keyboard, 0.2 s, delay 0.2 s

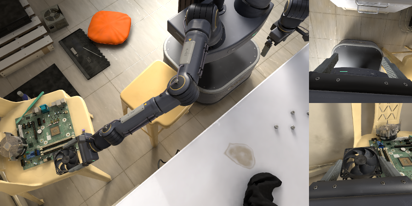R -386 1066 212, -85 42 -32, -35 0 94, 91. L 460 966 655, 0 100 0, -79 0 -62, 110. Camera 1603, -4 92 39, 100 4 0

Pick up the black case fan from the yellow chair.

R> d16 r9 w16 q6 x10
